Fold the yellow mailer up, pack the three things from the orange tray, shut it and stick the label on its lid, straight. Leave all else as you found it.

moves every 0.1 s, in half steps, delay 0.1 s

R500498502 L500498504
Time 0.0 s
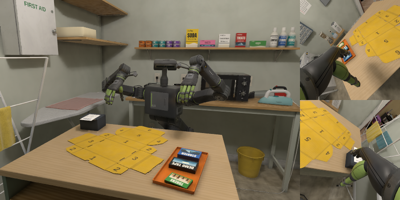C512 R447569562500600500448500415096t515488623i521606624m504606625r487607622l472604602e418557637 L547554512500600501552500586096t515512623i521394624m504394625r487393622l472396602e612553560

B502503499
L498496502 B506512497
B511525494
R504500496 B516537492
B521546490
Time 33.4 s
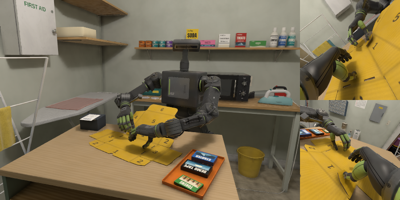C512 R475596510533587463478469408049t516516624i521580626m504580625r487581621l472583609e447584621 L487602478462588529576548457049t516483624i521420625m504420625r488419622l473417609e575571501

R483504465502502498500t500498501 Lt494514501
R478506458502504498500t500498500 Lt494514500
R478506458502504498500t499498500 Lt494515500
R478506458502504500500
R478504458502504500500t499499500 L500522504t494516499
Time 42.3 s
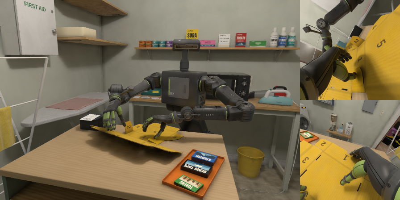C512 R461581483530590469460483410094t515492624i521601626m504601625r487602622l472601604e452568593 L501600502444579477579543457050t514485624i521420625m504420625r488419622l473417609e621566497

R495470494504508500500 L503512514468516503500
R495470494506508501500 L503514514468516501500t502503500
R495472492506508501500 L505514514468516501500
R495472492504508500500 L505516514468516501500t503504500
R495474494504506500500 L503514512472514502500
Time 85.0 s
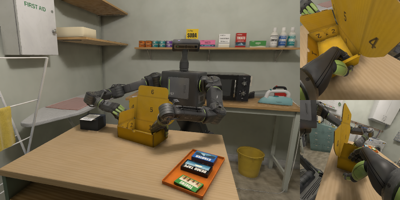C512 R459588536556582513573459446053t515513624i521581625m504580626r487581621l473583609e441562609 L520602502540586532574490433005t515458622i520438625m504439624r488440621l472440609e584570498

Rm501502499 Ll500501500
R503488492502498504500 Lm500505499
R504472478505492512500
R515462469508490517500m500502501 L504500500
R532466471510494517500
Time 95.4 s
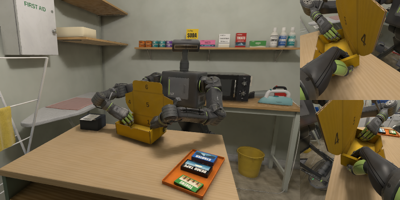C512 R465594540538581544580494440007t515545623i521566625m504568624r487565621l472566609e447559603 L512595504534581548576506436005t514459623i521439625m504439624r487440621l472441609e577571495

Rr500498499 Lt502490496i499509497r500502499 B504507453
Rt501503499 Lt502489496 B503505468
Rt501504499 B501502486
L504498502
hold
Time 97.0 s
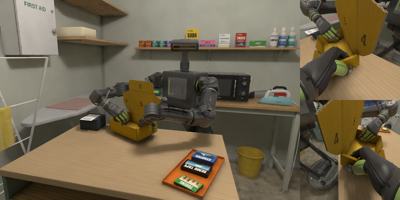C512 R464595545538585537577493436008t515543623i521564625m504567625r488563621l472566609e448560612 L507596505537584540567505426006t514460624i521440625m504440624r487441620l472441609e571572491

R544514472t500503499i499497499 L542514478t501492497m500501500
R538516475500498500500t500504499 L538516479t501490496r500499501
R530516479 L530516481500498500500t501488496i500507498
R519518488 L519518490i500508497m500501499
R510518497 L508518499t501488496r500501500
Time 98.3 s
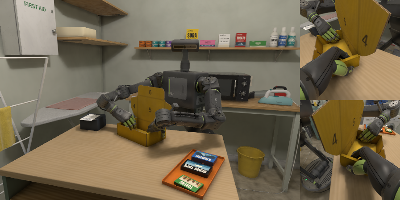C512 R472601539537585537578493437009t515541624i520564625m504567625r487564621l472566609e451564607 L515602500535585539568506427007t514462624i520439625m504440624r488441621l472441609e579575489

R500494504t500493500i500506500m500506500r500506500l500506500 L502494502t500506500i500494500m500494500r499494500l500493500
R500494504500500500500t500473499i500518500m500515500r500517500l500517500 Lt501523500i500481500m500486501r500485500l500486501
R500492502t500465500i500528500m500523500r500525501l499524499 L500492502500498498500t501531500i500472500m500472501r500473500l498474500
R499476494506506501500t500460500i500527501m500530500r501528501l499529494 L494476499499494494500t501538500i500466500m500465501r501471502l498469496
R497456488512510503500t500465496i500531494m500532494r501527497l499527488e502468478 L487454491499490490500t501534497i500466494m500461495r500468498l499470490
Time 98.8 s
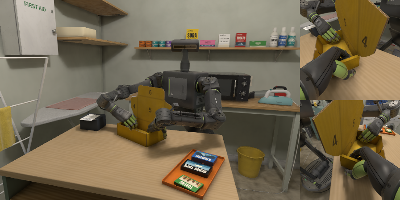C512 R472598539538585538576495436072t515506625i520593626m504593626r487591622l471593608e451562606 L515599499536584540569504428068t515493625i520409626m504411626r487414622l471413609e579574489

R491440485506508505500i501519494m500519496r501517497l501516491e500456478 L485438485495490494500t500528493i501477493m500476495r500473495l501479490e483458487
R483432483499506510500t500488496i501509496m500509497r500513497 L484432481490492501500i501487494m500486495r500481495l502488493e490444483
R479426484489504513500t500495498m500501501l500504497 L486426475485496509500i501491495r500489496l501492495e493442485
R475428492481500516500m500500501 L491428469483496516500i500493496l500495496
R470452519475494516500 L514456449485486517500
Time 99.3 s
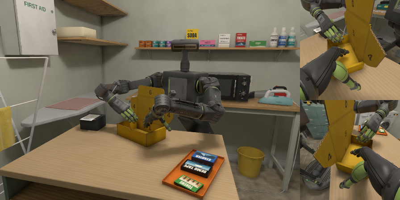C512 R467581534531589533574499432096t515483620i521607624m504612623r488612619l473607600e450550604 L510582492530589534574500432096t515521619i521387621m504386620r487385617l472389598e577561485

R468478543471490515500l499503498 L536488431487476517500
R468488553469488513500 L546502424489472517500
R469490555469488515500 L546502424491472517500l501500500
R469490557469488515500l500500499 L546502424491472517500
R469490557469486513500e485508578 L545504422491472517500
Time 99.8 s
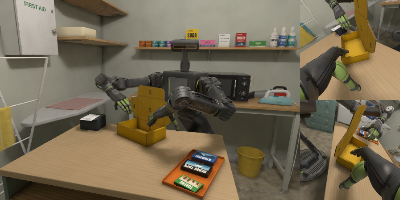C512 R458577546515598508581492442096t515483620i521607624m504612623r488612619l472610599e443551624 L520581471507595530588508452096t515521618i521387621m504385620r487385617l472388596e594561483

R469490555469486513500e488504575 L546502424489472517500
R473490555469488513500l499503498 L546502424489472517500
R481490556469488513500 L546504424491472517500
R487488555469488513500l499503498 L546502424491472517500
R495486555469486513500l500500499 L546502424489472517500
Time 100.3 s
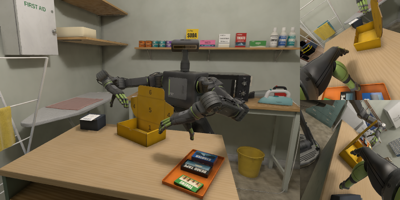C512 R451575559503598479588488455096t515483620i521607624m504612623r488612619l472610598e441554646 L532583449485597521595520476096t515521618i521387621m504385620r487385617l472388596e608561484

R505484554469486513500l500499501 L546504424489472517500
R518482549469488513500 L546504426489472517500
R532484539469488513500 L546502426491472517500
R540486525469488513500 L544504426491472515500
R543490510471488513500 L544506426489472515500
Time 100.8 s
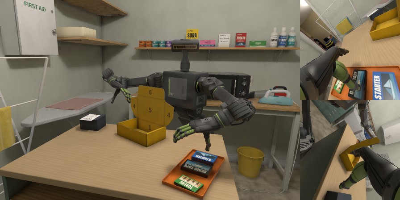C512 R455571569496589454594488469096t515483620i521607624m504612623r488612619l472609599e445555665 L542584430467594508594533497096t515521618i521387621m504385620r487385617l472388596e614562486

R546494496471486513500e511500531 L540510428489474515500
R549496488469486513500 L535518439491478513500
R551498482469488513500 L523534462495486508500
R552498477469488513500 L511542485498492504500
R552498477467486513500 L502526496
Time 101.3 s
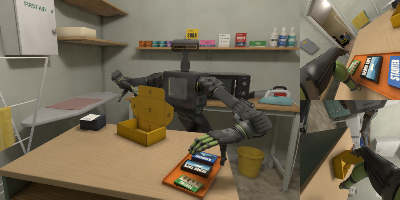C512 R470569564492569428599494484096t515483620i521607624m504612623r488612619l472609599e448557671 L551591413457590494589544513096t515521618i521387621m504385620r487385617l472388596e614565487

R552500477467486513500 L500506502
R552500475469488513500
R548498478471488511500
R529498489482492506500
R510498499494498503500
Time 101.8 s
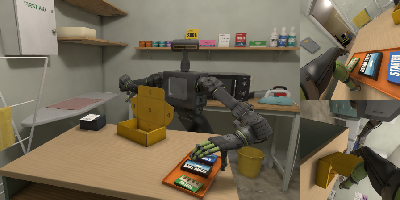C512 R482568557495548413600501495096t515483620i521607624m504612623r488612619l472609599e448562670 L551592413457590494589544513096t515521618i521387621m504385620r487385617l472388596e614565487

R500498502
hold
hold
hold
R499498506
L502494504
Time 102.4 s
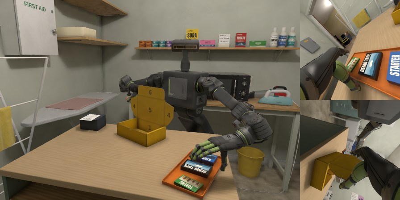C512 R482568557495548412600502495096t515483620i521607624m504612623r488612619l472609599e448562670 L551592413457590494589544513096t515521618i521387621m504385620r487385617l472388596e614565487

hold
L500496504
hold
hold
L501506506
L501522512e515506507
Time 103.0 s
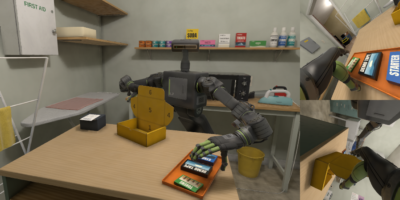C512 R482568557495548412600502495096t515483620i521607624m504612623r488612619l472609599e449562670 L551593414457590494589543513096t515521618i521387621m504385620r487385617l472388596e615566487

L501530516
L501530516498500500500
L496520518
L488508523
L480500528
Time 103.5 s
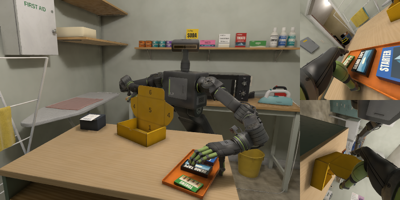C512 R482568557495548412600502495096t515483620i521607624m504612623r488612619l472609599e449562670 L549600418457590493589544512096t514521618i521387621m504385620r487385617l472388596e620569490

L477498534
L475498536500500502500t502499500
L475498536
L473498536
L473498536t503500500
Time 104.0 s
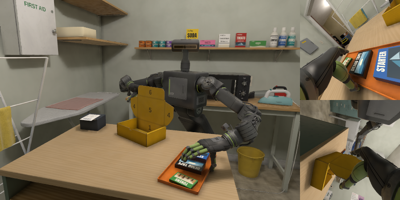C512 R482568557495548412600502495096t515483620i521607624m504612623r488612619l472609599e449562670 L543600426457590493589544512096t514521618i521387621m504385620r487385617l472388596e626570492

L477498534
L480498528
L488498519
hold
hold
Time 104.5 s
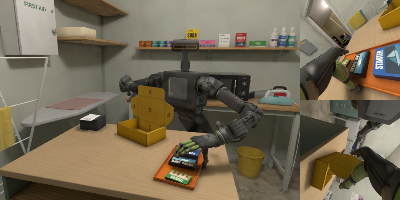C512 R482568557495548412600502495096t515483620i521607624m504612623r488612619l472609599e449562670 L539600432457590493589544512096t515521618i521387621m504385620r487385617l472388596e628570494

L500494502i500500499l500502502
L504480502t501498501i500508503r500510505l500508506
L508464499498500500500t500494502i500510504m500501500
L506456499t499489504i500507502m500502501r500502502l500503502
L500458502500502498500t499487504i500501499m500504501l500497498
L493470507501510492500t500501501i501491496m500503503
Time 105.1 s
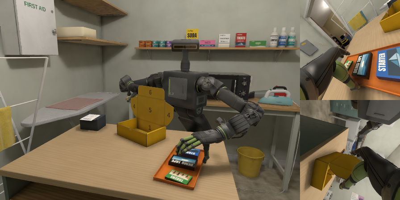C512 R482568558495548412600502495096t515483620i521607624m504612623r488612619l472609599e449562670 L540593432457590493589544512096t515513621i520400626m504387621r487391621l472395601e629567493

L489482511503520484500
L487488511504526480500
L487490511504526480500i500497498
L487490513504526480500i500497499
L489490513504526480500
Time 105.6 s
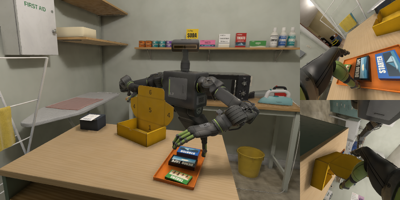C512 R482568557495548412600502495096t515483620i521607624m504612623r488612619l472609599e449562670 L537590435473596504596527492096t515516621i521395624m504389623r487389620l472391599e615564487

L489490513504526480500i500497498
L487490513504526480500i500497498
L487490513504526480500
L487494513504526480500
L489508513504524480500
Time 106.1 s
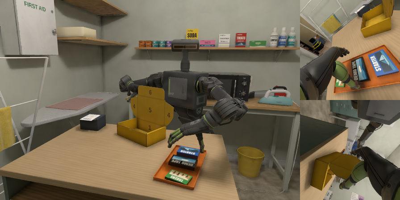C512 R482568557495548412600502495096t515483620i521607624m504612623r488612619l472609599e449562670 L535588438494599513595510469096t515517621i521390622m504389623r487389620l472391599e597558483

L491524511503520484500
L495538506501512490500
L500544504
L502530504
L502510502
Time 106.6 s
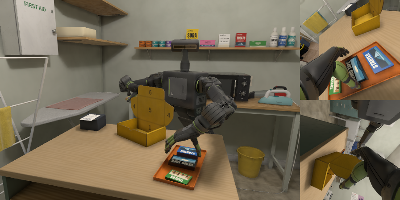C512 R482568558495548412600502495096t515483620i521607624m504612623r488612619l472609599e449562670 L534597439504599515592502460096t515517621i521390622m504389623r487389620l472391599e589558483

hold
hold
hold
L500496502e504488498
Le506482495
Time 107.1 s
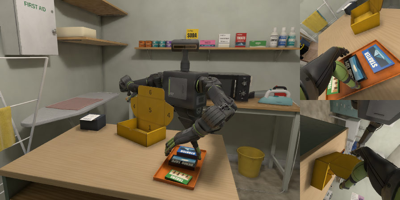C512 R482568558495548412600502495096t515483620i521607624m504612623r488612619l472609599e449562670 L534597439504599515592502460096t515517621i521390622m504389623r487389620l472391599e590557483

Le506480495
hold
Le506484497
hold
hold
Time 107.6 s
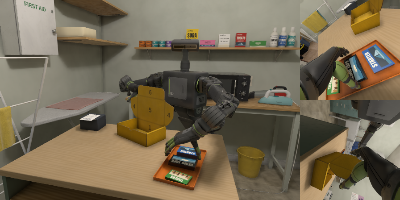C512 R482568558495548412600502495096t515483620i521607624m504612623r488612619l472609599e449562670 L534597439504599515592502460096t515517621i521390622m504389623r487389620l472391599e592553482

hold
hold
L500510504500502500500
L498520504502502498500
L498522502
L500518502
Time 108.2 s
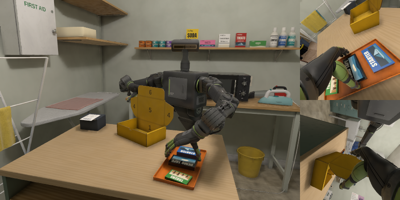C512 R482568558495548412600502495096t515483620i521607624m504612623r488612619l472609599e449562670 L534601439505599516591502459096t515517621i521390622m504389623r487389620l472391599e590555482

L502518502
L502516502
L500510502
hold
hold
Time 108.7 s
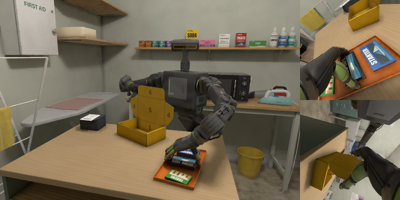C512 R482568558495548412600502495096t515483620i521607624m504612623r488612619l472609599e449562670 L534605439505599516591502459096t515517621i521390622m504390623r487389620l472391599e589556483

hold
L500498504t500495503i500504503m500505502r500506502l500506504
L500500504
Li500505503m500505502
L502496502t500499500i500499500m500505501l500503502
L502470502m500505500l500503502
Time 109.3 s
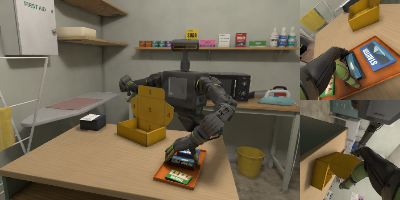C512 R482568558495548412600502495096t515483620i521607624m504612623r488612619l472609599e449562670 L534605440505599515591502459096t515516622i521392623m504394625r487394621l472398603e589556483

L499442506t500495502i500503501m501500500l500502501e512470495
L488428523498504500500t500488504i500507502m501500500r500502500
L478432544500508500500t500482505i500509503m500502501
L463444563500512500500t500482505m500504501r500503501
L454456576500514500500r500504501
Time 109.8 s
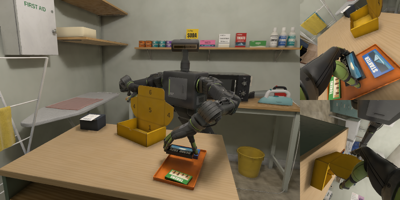C512 R482568558495548412600502495096t515483620i521607624m504612623r488612619l472609599e449562670 L529589448506599515589502455096t516514623i521392623m504393625r487393621l472400604e594551482

L449466581500516500500i500510503m500505501
L449472583502516500500t499485504
L445474585502516502500
L445478583500516502500e476496500
L447484581500516500500e468494501
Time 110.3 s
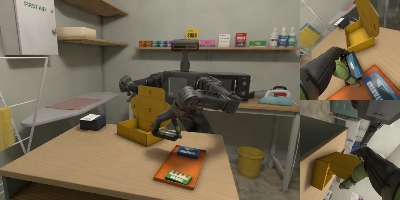C512 R482568558495548412600502495096t515483620i521607624m504612623r488612619l472609599e449562670 L514582469508599514581502442096t516514622i521393624m504394625r487394621l472400604e591551482

L449486579500516500500e464500503
L450492575500514502500e462504503
L452496570502514502500e460504505
R502498502 L456498568502514500500
L460500568500514500500
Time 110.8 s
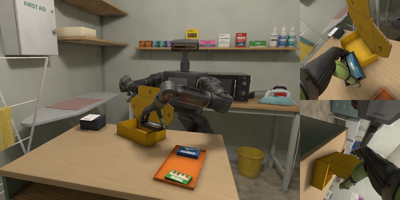C512 R482568558495548412600502495096t515483620i521607624m504612623r488612619l472609599e449562670 L501581489510599513572502431096t516514622i521393624m504394625r487394621l472400604e581551483

L462502566500512500500
L460502566500512500500
L460504566500514502500
L463504561500512502500e457496512
L479500538e477498508
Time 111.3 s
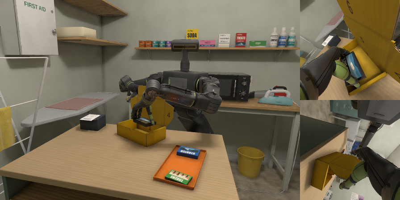C512 R481568558495548412600502495096t515483620i521607624m504612623r488612619l472609599e449562670 L490582507511599511563502422096t516514622i521393624m504394625r487394621l472400604e569552486

L495496512500502500500e490502505
Le494498501
hold
hold
Lt498484504i499508503m500504500r501505501
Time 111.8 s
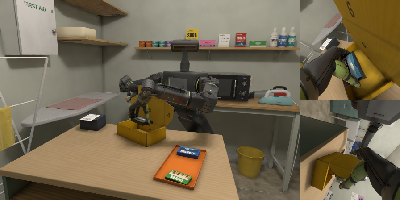C512 R482568558495548412600502495096t515483620i521607624m504612623r488612619l472609599e449562670 L489582508511599511562502422096t516514622i521393624m504394625r487394621l472400604e568552487

hold
L504500498
hold
hold
hold
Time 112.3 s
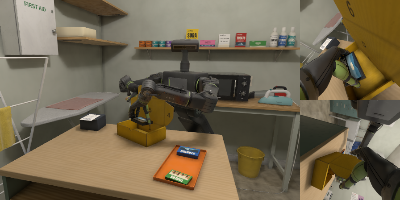C512 R481568558495548412600502495096t515483620i521607624m504612623r488612619l472609599e449562670 L489582508511599511562502422096t515514622i521393624m504394625r488394621l472400604e568552486

L502528504
L503558506
L502568504
L502562502
L502556502
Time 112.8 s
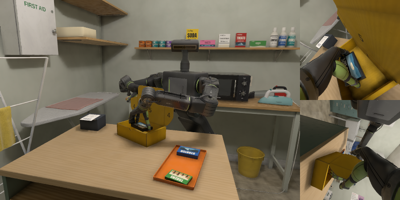C512 R481568558495548412600502495096t515483620i521607624m504612623r488612619l472609599e449562670 L489596509511599511562502422096t515514622i521393624m504394625r488394621l472400604e569559487

L502548502
L502534502
L502522502
L502508500
hold
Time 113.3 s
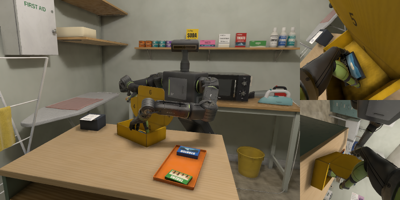C512 R481568558495548412600502495096t515483620i521607624m504612623r488612619l472609599e449562670 L489605509511599511562502422096t515514622i521393624m504394625r488394621l472400604e570564488

hold
Lt500489503i500506502m500503500r500504501
L502496500t500496501i500502501m500501500r500501500
Lt500501500i500499500m500499500r500499500l500499499
Lt500504498i500496498m500497499r500497499l500497498
Lt500505497i500494497m500495497r500495498l500494497
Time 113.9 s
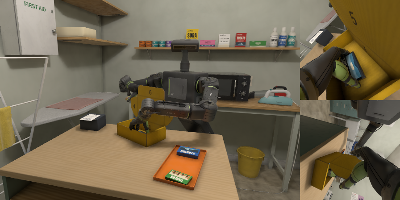C512 R481568558495548412600502495096t515483620i521607624m504612623r488612619l472609599e449562670 L489605509511599511562502422096t515516621i521392623m504392625r487393621l472399604e570564488

L502494502t500507495i500491495m500492496r500491495l500491495
L502470502t500504497i500490494r500493496l500492495e496480496
L502442500t500501499i500492496
L502430500t502499500i501495497m500499499l500497498
L504432502
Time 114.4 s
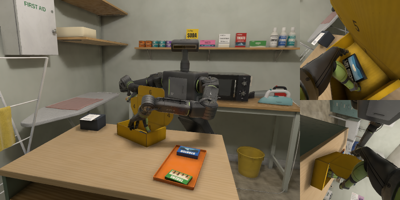C512 R481568558495548412600502495096t515483620i521607624m504612623r488612619l472609599e449562670 L489597509511599511562502422096t515521618i521385620m504385621r487385616l472389598e569559487

L502430502t501500500
L508434495t498500500
L534460471500492498500
L562484446502484500500e569494480
L577498433502482500500e580494479
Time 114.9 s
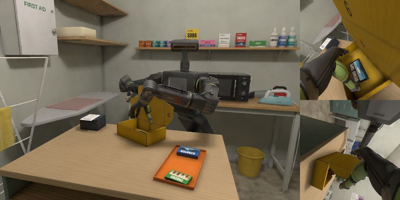C512 R481568558495548412600502495096t515483620i521607624m504612623r488612619l472609599e449562670 L493582505511599512565501424096t515521618i521386621m504385620r487384616l472388597e576553484

L580500431500482500500
L577498433500482500500
L575498433500482500500
L575502435500482498500
L577506435500480498500
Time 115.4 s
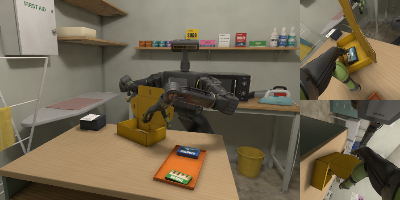C512 R482568558495548412600502495096t515483620i521607624m504612623r488612619l472609599e449562670 L516583484509599514579502438096t515521618i521386621m504385620r487384616l472388597e597553482

L579508437500480500500e571494506
L579510439500482500500e567490508
L577514439500482500500
L575518441500482500500
L566524448500484500500
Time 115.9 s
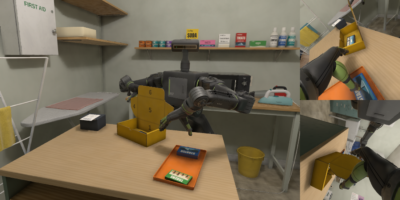C512 R482568558495548412600502495096t515483620i521607624m504612623r488612619l472609599e449562670 L537586467505599516588503453096t515521618i521386621m504385620r487384616l472388597e615552484

L553536457500486498500
L530546477
L509550493
L500532502
hold
